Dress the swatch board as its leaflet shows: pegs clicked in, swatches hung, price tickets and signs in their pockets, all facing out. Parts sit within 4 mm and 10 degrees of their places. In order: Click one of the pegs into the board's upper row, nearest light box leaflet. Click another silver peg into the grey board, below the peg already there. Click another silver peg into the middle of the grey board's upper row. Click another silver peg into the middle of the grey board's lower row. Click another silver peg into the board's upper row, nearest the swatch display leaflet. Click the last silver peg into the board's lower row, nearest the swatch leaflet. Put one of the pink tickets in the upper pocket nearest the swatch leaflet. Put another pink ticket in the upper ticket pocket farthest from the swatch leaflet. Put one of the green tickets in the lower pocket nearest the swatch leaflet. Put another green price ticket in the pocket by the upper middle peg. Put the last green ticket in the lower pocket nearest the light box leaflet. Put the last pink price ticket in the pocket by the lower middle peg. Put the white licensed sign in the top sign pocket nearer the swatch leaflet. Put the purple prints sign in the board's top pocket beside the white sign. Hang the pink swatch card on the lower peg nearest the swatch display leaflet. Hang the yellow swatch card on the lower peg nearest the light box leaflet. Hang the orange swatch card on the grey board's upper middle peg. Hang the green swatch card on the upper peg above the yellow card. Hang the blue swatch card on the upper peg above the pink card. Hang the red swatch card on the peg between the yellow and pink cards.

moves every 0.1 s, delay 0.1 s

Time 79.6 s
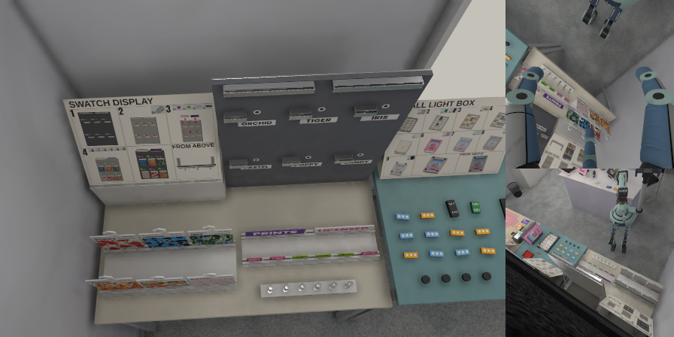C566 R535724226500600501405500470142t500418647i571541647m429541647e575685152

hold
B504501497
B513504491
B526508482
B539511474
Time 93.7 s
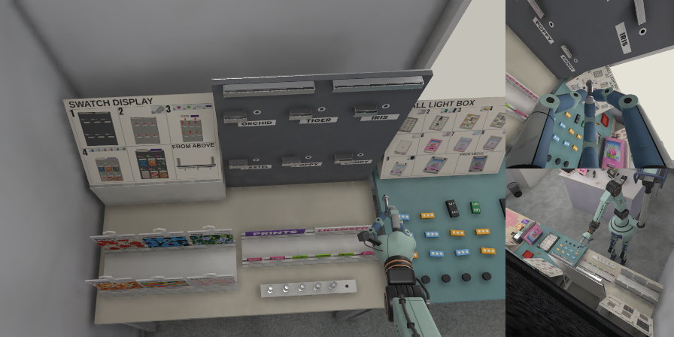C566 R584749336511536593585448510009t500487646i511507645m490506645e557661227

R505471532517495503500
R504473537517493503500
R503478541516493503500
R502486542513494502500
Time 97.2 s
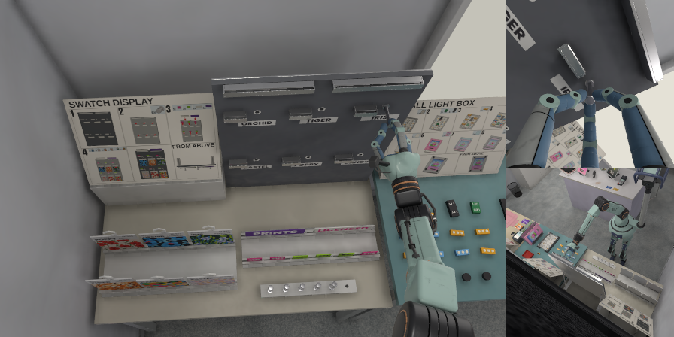C566 R585731384493500600587450506009t500487646i511507645m490506645e566678256

Rt500519489i477487484m523486483
hold
Rt500518490i478487485m522487484
hold
Ri479487486m522487485
Rm521487485
hold
R500500498t500517490
hold
R501500498
Rt500517491i480488486m520488486
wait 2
R500500499t500509496i489494494m511494494
Rt500500499i499500500m501500500
Rt500498500i502501500m498501500
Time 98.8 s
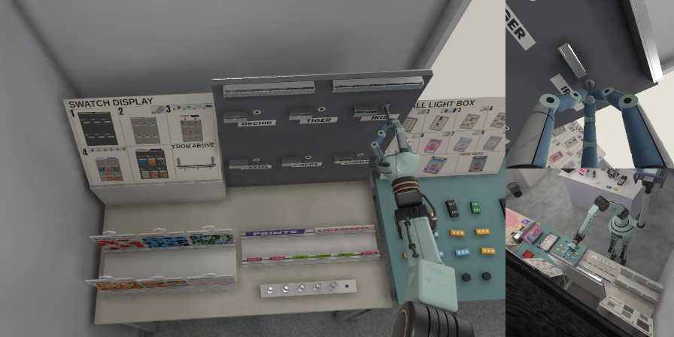C566 R585731383493500600587450506011t500486646i512507646m489506646e566678256

R500500500t500496500i503502500m497502500
Rt500495500i505503500m494503500
Rt500495500i505503500m494503500
hold
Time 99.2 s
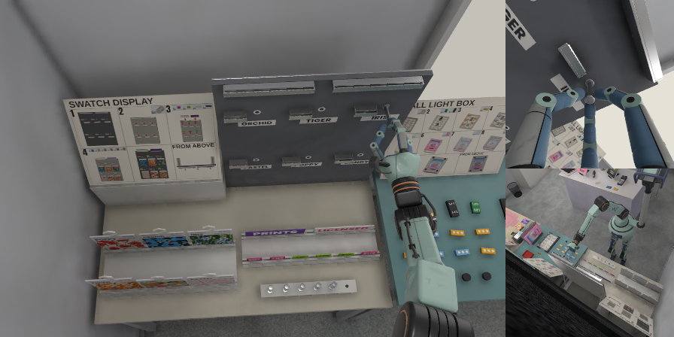C566 R585731383493500600587450506022t500481646i516509646m484509646e566678256

hold
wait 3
R500500501
hold
hold
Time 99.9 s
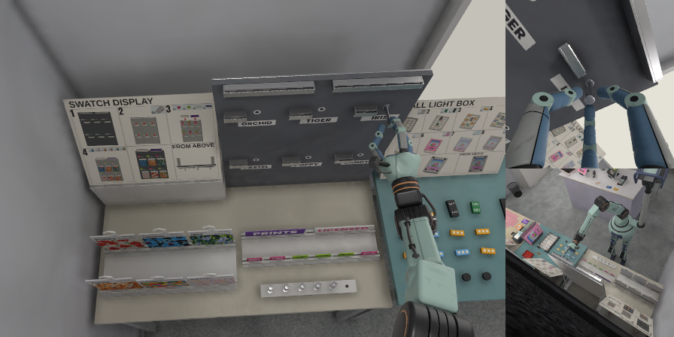C566 R585731384493500600587450506026t500479646i518511646m482510646e567679256

hold
R500500493t500495500i504502500m496503500
R501500484
R501501473498501500500
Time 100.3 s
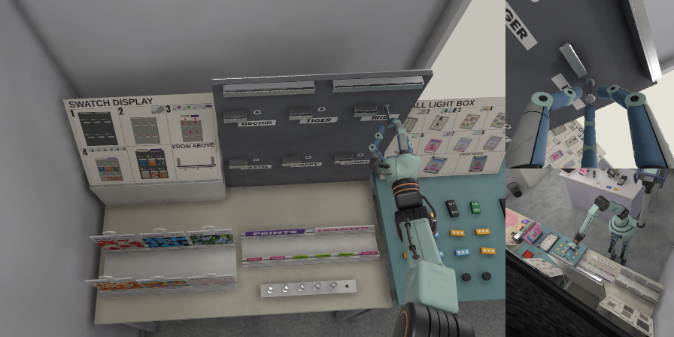C566 R585731380493500600587450506032t500476646i521512646m480512646e566677254

R500503464495502501500
R498509457491504500500
R496516454488506499500
R493522457485506499500
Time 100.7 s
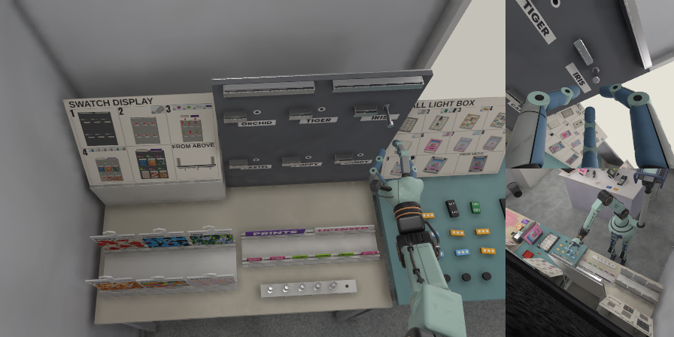C566 R585736362499511599587451506036t500474646i522513646m478513646e563668242

R491527460483506498500
R490530463482505498500
R489533465482504498500
R489535469482503498500
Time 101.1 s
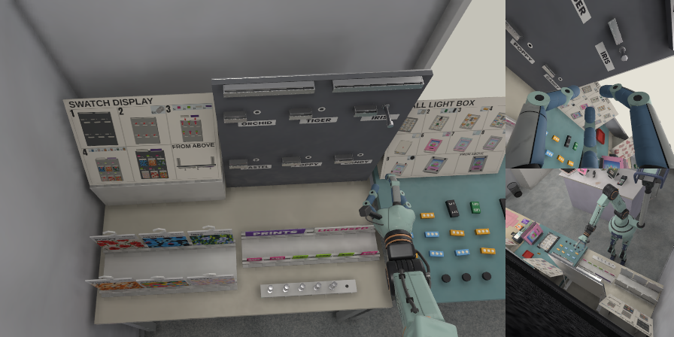C566 R581749346507536593586451512036t500474646i522513646m478513646e557663232

R489535471481502498500
R488536471481501499500
R488536473482501499500
R488537475481500499500
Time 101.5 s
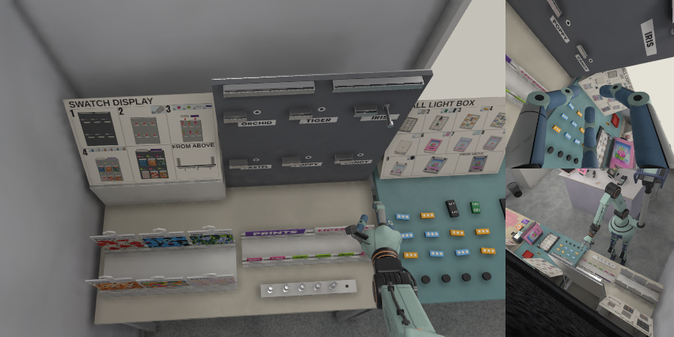C566 R576766332511559580585453523036t500474646i522513646m478513646e555662230

R488537477481499500500
R489537478482499500500
R489537479482499500500
R489536480481499501500
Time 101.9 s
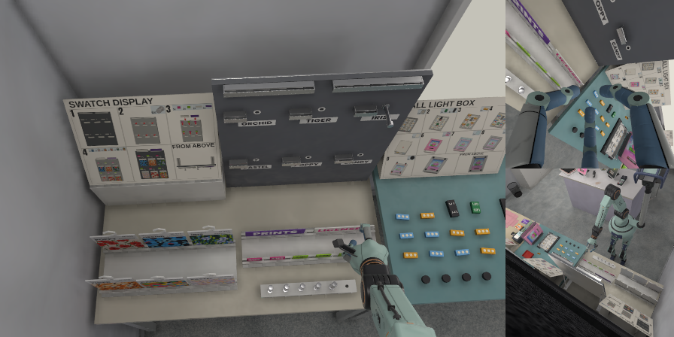C566 R571783322510579561585461536036t500474646i522513646m478513646e554663234

R490536481481499501500
R491537483482498501500
R491538484482498502500
R491538485482498502500
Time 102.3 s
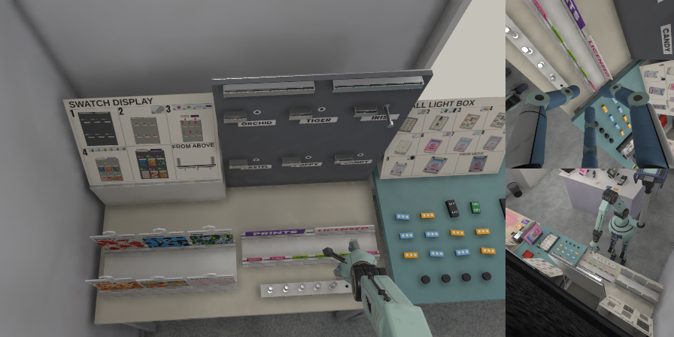C566 R567800313507593537585475547036t500474646i522513646m478513646e555669245

R492538486483499503500
R493541488483499503500
R494543490483499503500
R496543492485499503500
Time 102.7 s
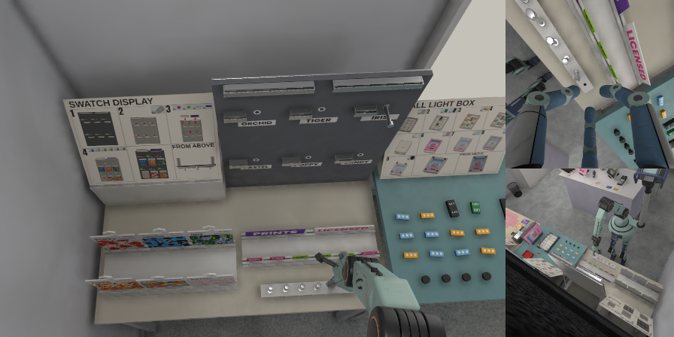C566 R564819307503599511584492553036t500474646i522513646m478513646e556680260

R498540495489500502500
R499534497494500501500
R500526499498500501500
R500518500
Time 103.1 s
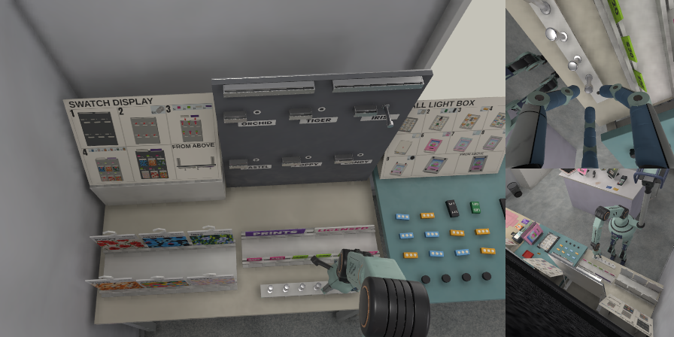C566 R563834306500600500584500554036t500474646i522513646m478513646e557692271

R500514500500500500500
R500508500
R500503500
hold
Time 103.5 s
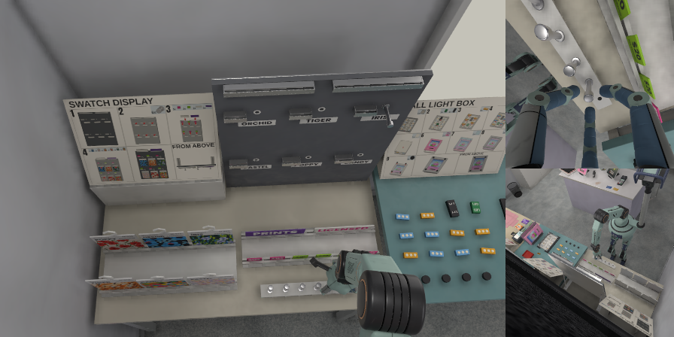C566 R563838306500600500584500554036t500474646i522513646m478513646e558695273

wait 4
R499500500t500511500i491495500m509494500
R498501499
Rt500512500i490495500m509494500
Rt500503498i496498498m504497498
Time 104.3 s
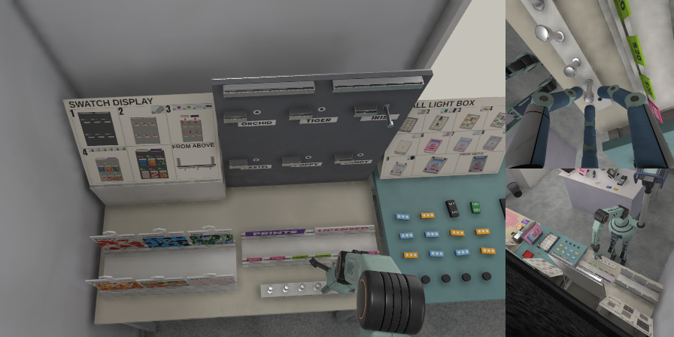C566 R562838305500600500584500554019t500483646i516509646m484509646e557695273

Rt500511494i486492492m514492492
Rt500504499i496497498m505498498
Rt500513495i485491492m516492492
Rt500521488i474485482m526486482
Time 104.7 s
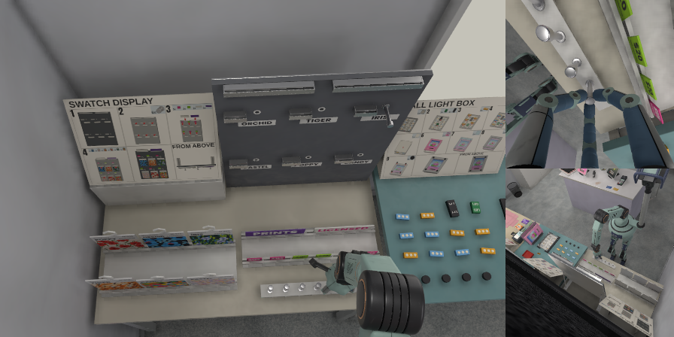C566 R562838305500600500584500554012t500487646i512507645m488507645e557695273

Rt500525484i470483476m530483476
Rt500522485i472484478m528484478
R500499500t500520487i474485481m526485480
R500493500t500520488i475486482m525485481
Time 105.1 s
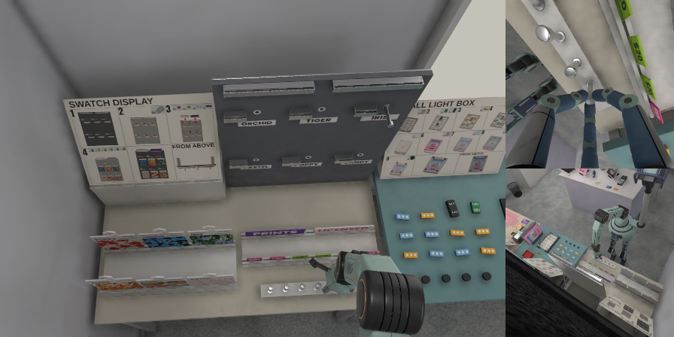C566 R562838305500600500584500554009t500489645i511507645m489507645e557695273

R500485500
R500475501503500499500
R501469502507499499500
R503467504512499498500
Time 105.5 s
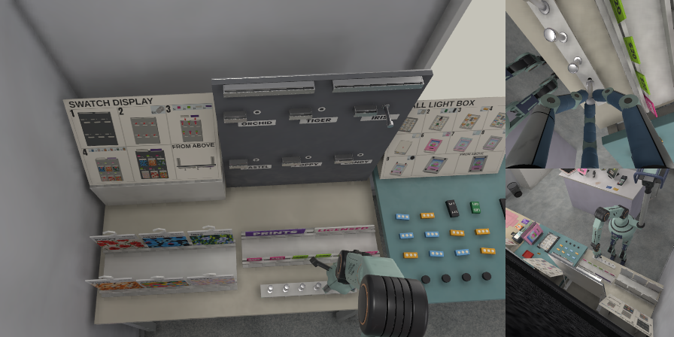C566 R562830306501600504584497554009t500489645i511507645m489507645e557687266

R506469507516500497500
R507473510518500497500t500519488i476486482
R509477513518500497500
R511481516518500497500
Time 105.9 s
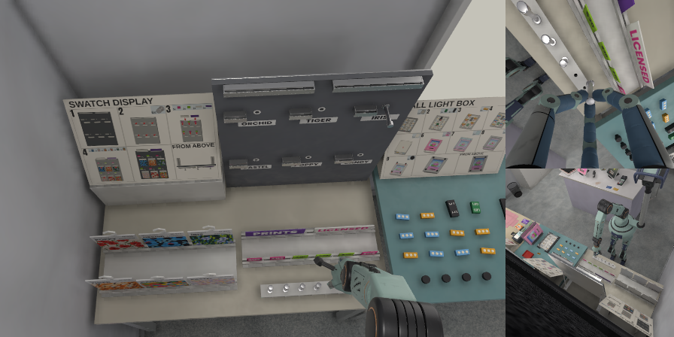C566 R565817310505596527583481552009t500489645i511507645m489507645e556677256

R513484518519500498500
R514486520519501499500
R514487522519501499500
R515490523519501499500
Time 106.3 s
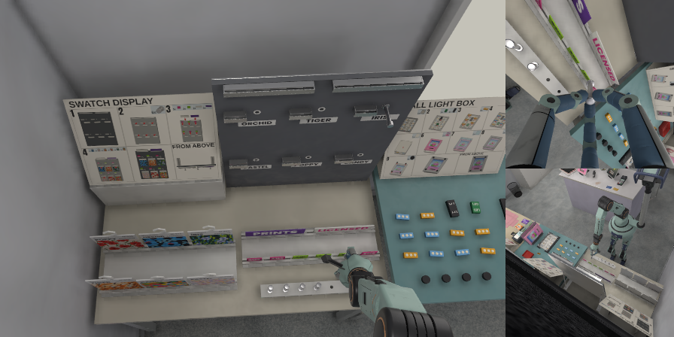C566 R571810319508584553583465543009t500489645i511507645m489507645e559676255

R515491525519501500500
R515492526519501501500
R515494527519501502500
R514495527519500502500
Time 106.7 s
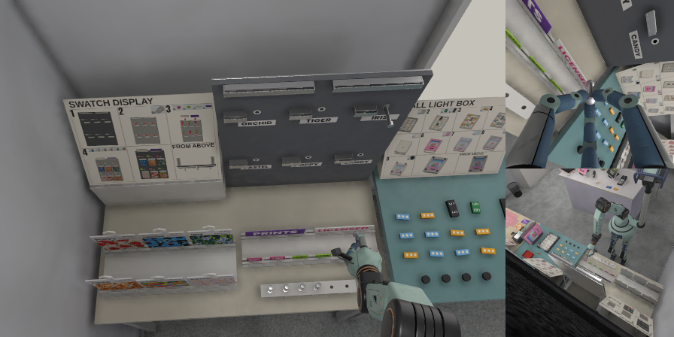C566 R578805331508566575584455531009t500489645i511507645m489507645e565682260

R512496527519499502500
R511497527519499502500
R510498526519499502500
R508499526519498503500
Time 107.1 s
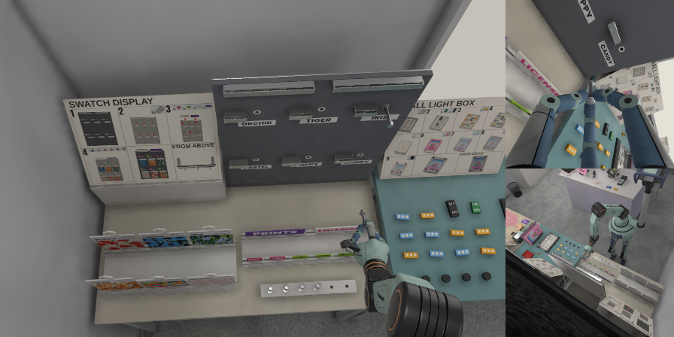C566 R583803343506543590585451518009t500489645i511507645m489507645e571693269

R507499526519497503500
R506500526519496502500
R504501528519496502500
R502501529516496501500
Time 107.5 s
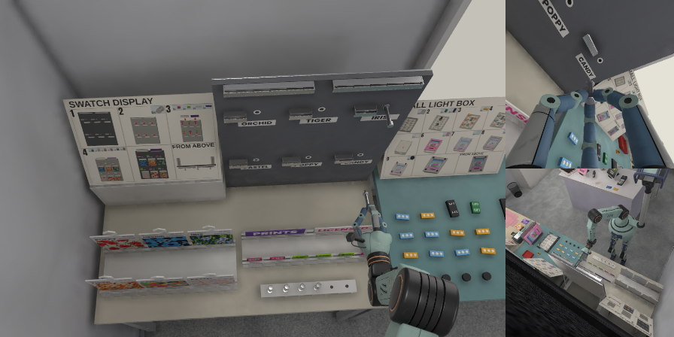C566 R586801355500516599586451508009t500489645i511507645m489507645e577709277

R501501529513496500500
R500501525508498500500
R499501519
R499500510
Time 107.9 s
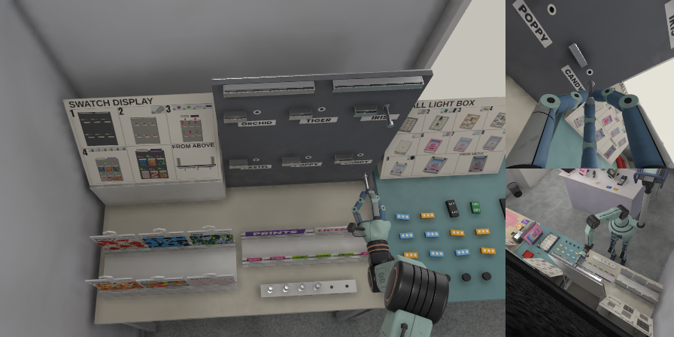C566 R586801367495500600587450504009t500489645i511507645m489507645e577718281

hold
R500500500
hold
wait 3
R500502507
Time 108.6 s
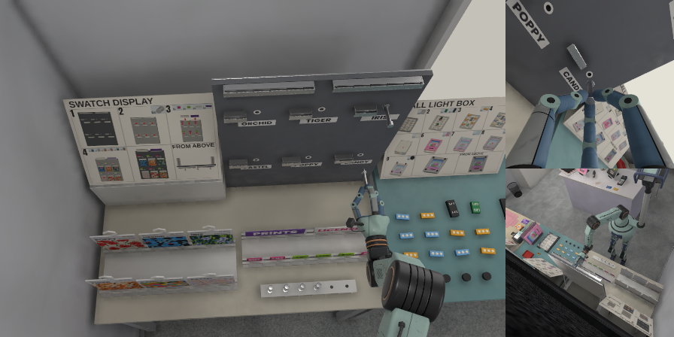C566 R585801369495500600587450504009t500489645i511507645m489507645e577718281

R499503515
R499502519
R499500520
R499500517
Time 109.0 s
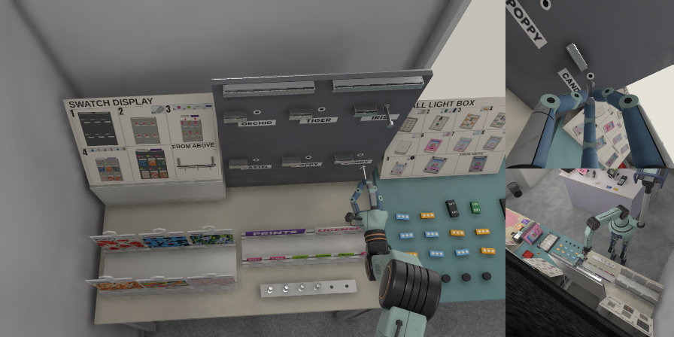C566 R585802375495500600587450504009t500489645i511507645m489507645e576722283

R499500513
R499500510
R499500508
R499500508
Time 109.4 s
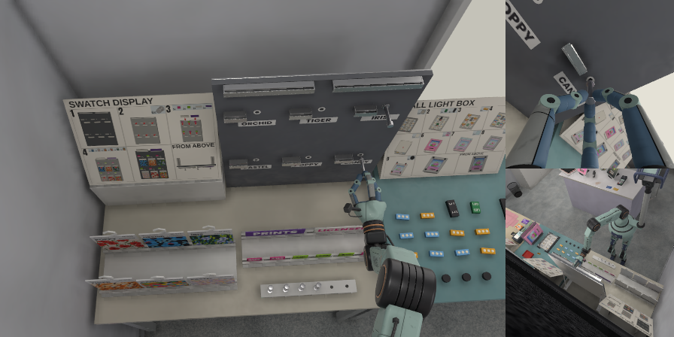C566 R585802381495500600587450504009t500489645i511507645m489507645e575723283

R500499508
R500499509
R500500509
R499500510i475485482m526484480
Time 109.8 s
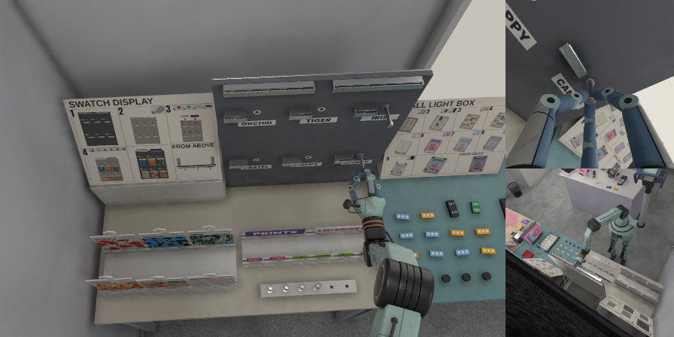C566 R585802383495500600587450504009t500489645i511507645m489506645e574724284

R499500511t500520488i474485481m527484479
Rt500521487i474485480m528483478
Rt500522486i473484478m528484478
R500500504
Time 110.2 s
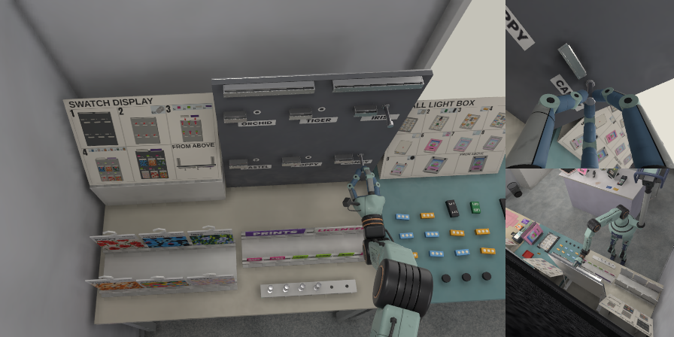C566 R585802384495500600587450504009t500489645i511506644m489506645e574725284

R500500501
R500501499
R500501498
R500500498
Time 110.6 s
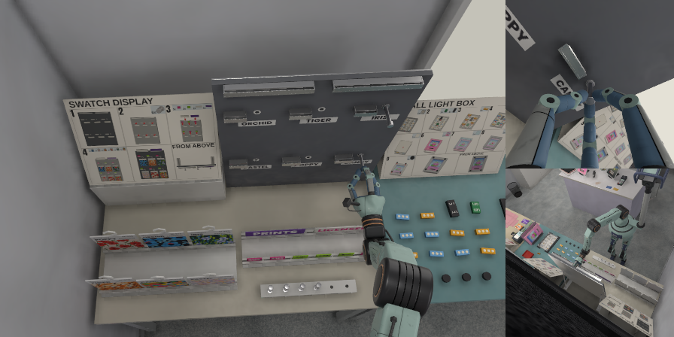C566 R585802384495500600587450504009t500489645i511506644m489506645e574724284

R500500498
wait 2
Rt500512494i485491491m516491491
R500500499t500501500i499500500m501500500
Rt500498500i502501500m498501500
Rt500496500i503502500m497502500
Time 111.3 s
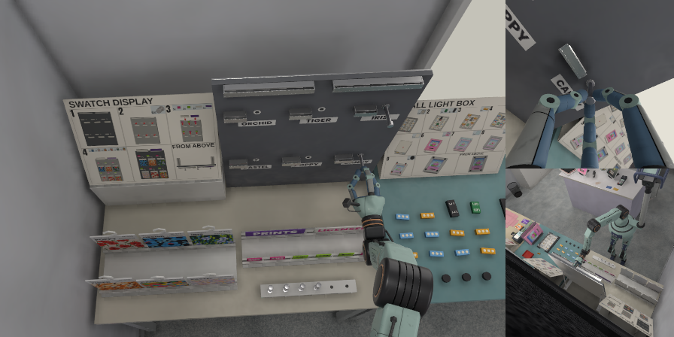C566 R585802384495500600587450504013t500487646i513508646m487507646e574724284

Rm497501499
hold
Rt500498500i501501500m498501500
Rt500497501i502501501m498502501
R501500499t500492501i507504501m494504501
R501500493t500492501i507504501m494504501
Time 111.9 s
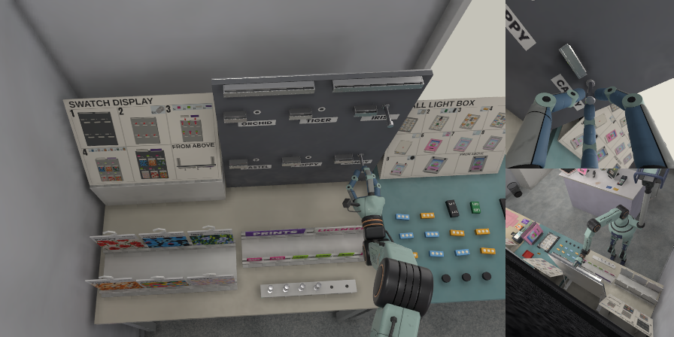C566 R585802383495500600587450504020t500482646i515509646m484509646e574724284

R501500485i506503501
R500500474496501500500t500497500
R500499466491502501500
R498498464487503501500t500499500
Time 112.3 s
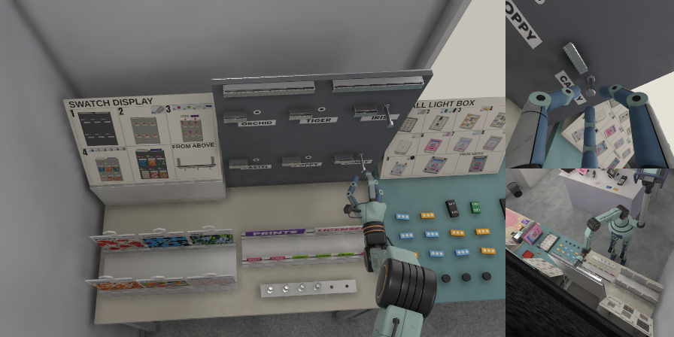C566 R585802375496505600587450505034t500475647i522513647m478513646e575717281

R496499466484504500500
R493500468482504499500
R491500469481503499500
R490500468481503499500
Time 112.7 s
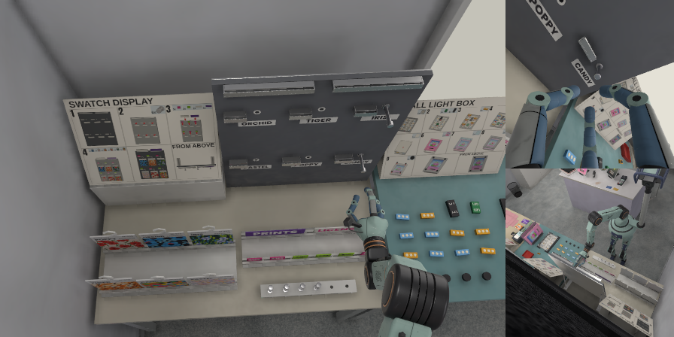C566 R583802360502528596587452512035t500474647i522513647m478513646e571700274

R488500468481502499500
R485501468481501499500
R483501467481501499500
R482502467481501499500
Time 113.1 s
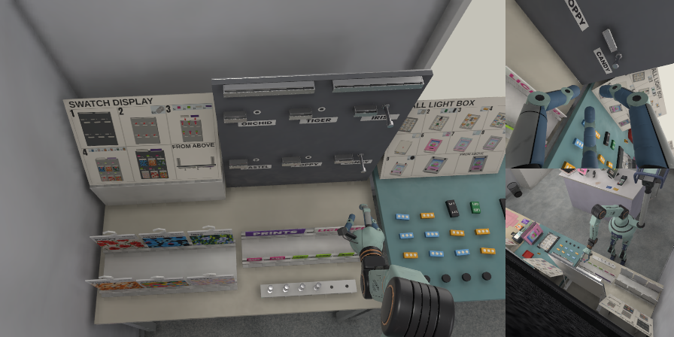C566 R578803346505553585587456522035t500474647i522513647m478513646e564686265

R479502467481500499500
R478504468480499500500
R477505468480498500500
R478506469481498500500
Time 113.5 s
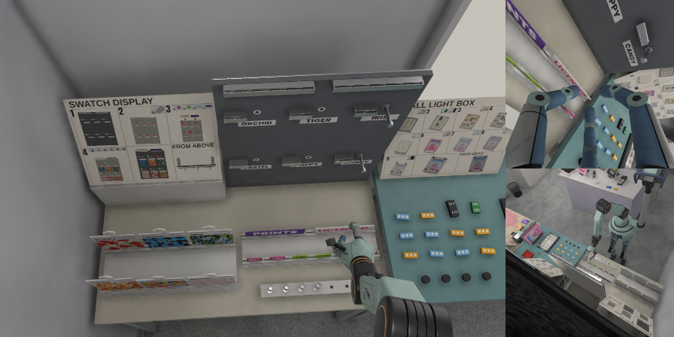C566 R569805331506574567586463534035t500474647i522513647m478513646e558677257

R478508470481498500500
R479510472481498501500
R479512474481498501500
R481515477481498501500
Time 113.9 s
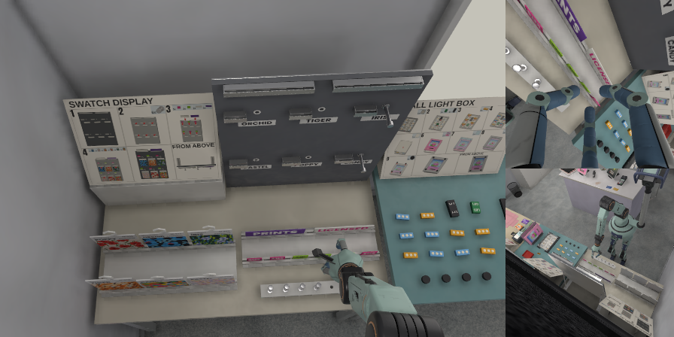C566 R560810317504589545585474545035t500474647i522513647m478513646e553675253

R483519480481498501500
R484523482481498501500
R486526486482499501500
R490532490483499502500
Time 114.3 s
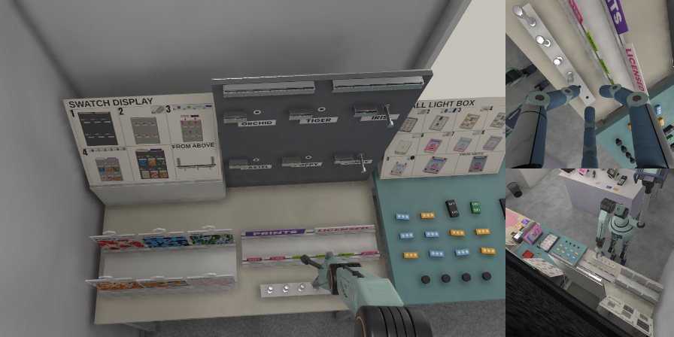C566 R552819308502598518584489553035t500474647i522513647m478513646e550680260

R494535493486500502500
R498531497491500501500
R500525499496500500500
R500521499
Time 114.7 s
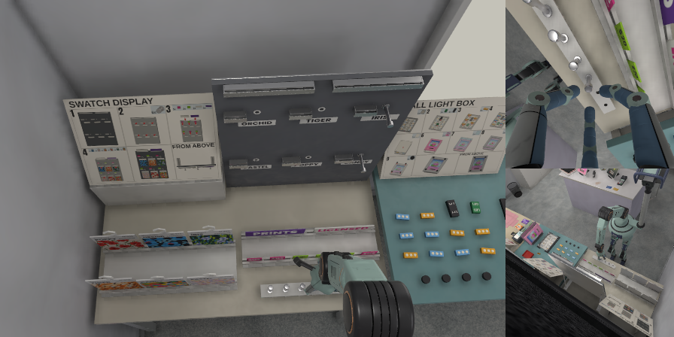C566 R550833305500600500584500554035t500474647i522513647m478513646e550692271

R501516500
R501508500
R500502500
hold
